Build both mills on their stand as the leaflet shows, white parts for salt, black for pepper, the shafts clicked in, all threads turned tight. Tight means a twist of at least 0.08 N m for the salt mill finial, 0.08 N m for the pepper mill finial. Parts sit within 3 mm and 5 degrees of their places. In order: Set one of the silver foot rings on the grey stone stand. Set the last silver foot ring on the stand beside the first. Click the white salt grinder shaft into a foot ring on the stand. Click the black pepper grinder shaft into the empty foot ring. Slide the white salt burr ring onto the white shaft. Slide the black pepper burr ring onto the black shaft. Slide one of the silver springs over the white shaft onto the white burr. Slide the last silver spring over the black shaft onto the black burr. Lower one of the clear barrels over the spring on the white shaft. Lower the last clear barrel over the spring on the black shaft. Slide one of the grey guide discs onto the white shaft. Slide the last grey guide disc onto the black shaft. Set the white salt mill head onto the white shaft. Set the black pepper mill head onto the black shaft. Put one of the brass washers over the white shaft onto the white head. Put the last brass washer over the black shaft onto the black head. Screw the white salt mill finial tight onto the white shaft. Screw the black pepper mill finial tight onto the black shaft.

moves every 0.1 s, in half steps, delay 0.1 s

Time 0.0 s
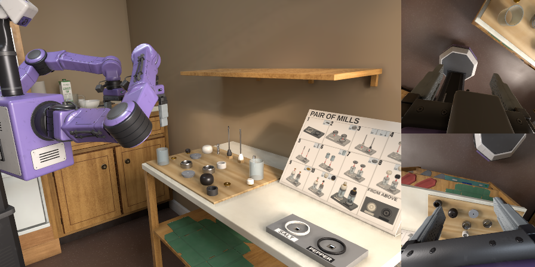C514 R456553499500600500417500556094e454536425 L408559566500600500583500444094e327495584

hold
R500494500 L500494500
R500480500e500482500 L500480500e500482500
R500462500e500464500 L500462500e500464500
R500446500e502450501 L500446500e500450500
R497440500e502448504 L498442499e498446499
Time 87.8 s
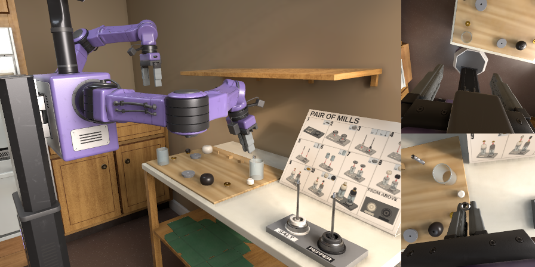C514 R540579491529594518554500416011e488527405 L448526571500600500559500419094e370475603

R536482373506518492500
R536482373504516491500
R534482375504516491500
R534482375504514491500
R534482375504514491500e427490458
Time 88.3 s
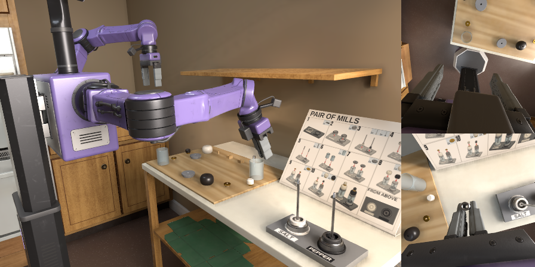C514 R548574462538591518542500409011e470525391 L448526571500600500559500419094e370475603

R534484375504512491500e434490466
R534486375502512490500
R531490383502510490500
R528496395503510492500
R519506421502506494500
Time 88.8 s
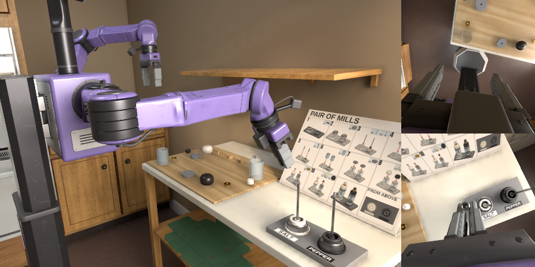C514 R556572434546587517534500406011e457524384 L448526571500600500559500419094e370475603

R514512446501504496500
R507508473
hold
hold
hold
R500506500
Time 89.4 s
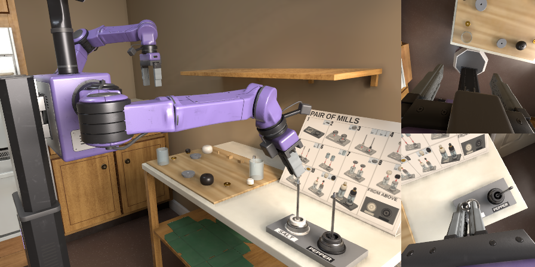C514 R557573427548586516532500405011e455524383 L448526571500600500559500419094e370475603

R503514500
R503520500
R502520501
R499514502
hold
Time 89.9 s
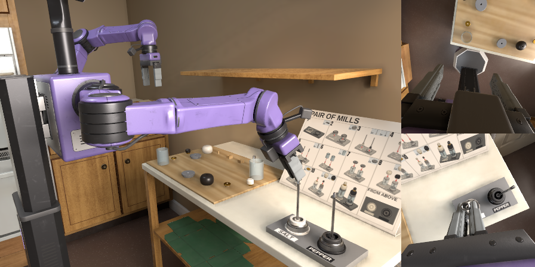C514 R558576427548586516532500405011e455525383 L448526571500600500559500419094e370475603

hold
hold
hold
R500518500
R500542500
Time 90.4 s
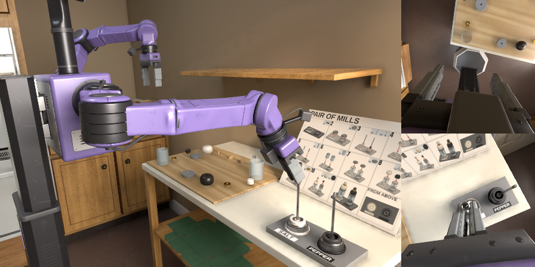C514 R558577427548586516532500405011e455525383 L448526571500600500559500419094e370475603

R500572500
R500588500
R500594500
R500592500
R500576500
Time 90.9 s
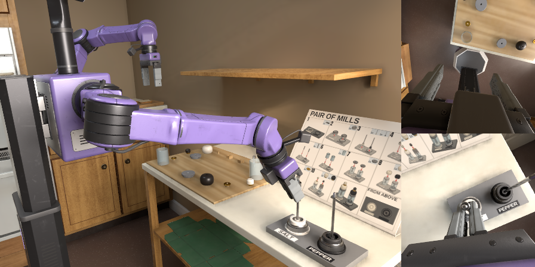C514 R558595427547586516533500405011e458526385 L448526571500600500559500419094e370475603

R500556500
R501528498
hold
R500502500
hold
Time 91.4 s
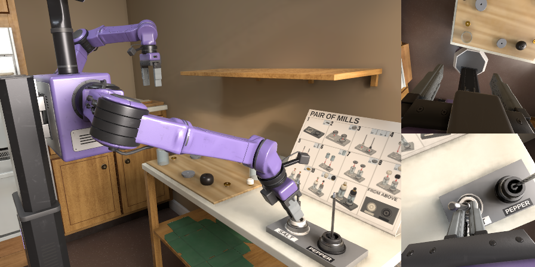C514 R558604427548586516533500405011e460526385 L448526571500600500559500419094e370475603

hold
hold
R500500500500502500514
hold
hold
hold
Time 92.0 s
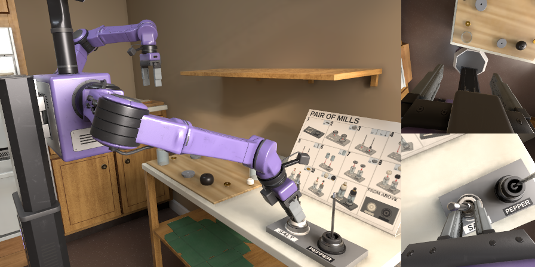C514 R558604427548586516532500405025e460526385 L448526571500600500559500419094e370475603

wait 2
R500480500500500500508
R498460499
R494444501500504500500
R485446504500510500500
R469460513500524500500
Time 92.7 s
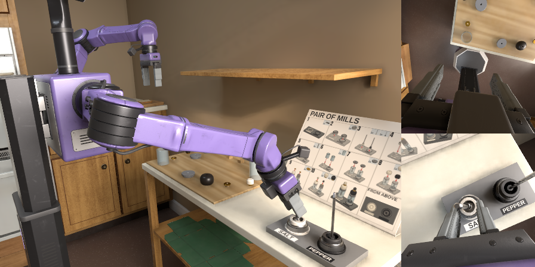C514 R557597427548586515530500405033e457526384 L448526571500600500559500419094e370475603

R455476519500534500500
R446484528500542500500
R445484537500544500500
R445486550500544500500
R448484564501544498500
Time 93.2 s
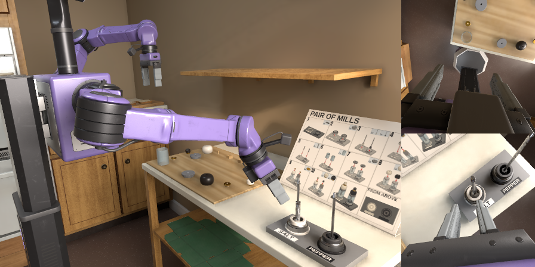C514 R546591433551586501502500400033e454524383 L448526571500600500559500419094e370475603

R451482583500542497500
R456482601498540499500
R467482616498532499500
R478482624500524500500
R491484628500516500500
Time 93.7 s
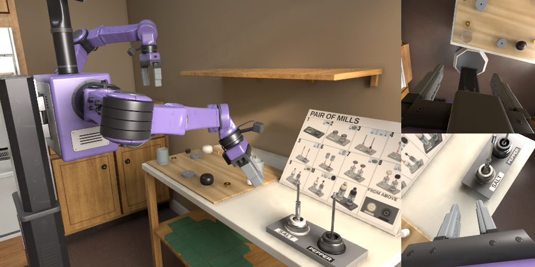C514 R536587454550585486472500404033e471526391 L448526571500600500559500419094e370475603

R498486628499510502500
R506488627499502502500
R512490629500498500500e585522602
R517494629500492500500
R521498630500488500500
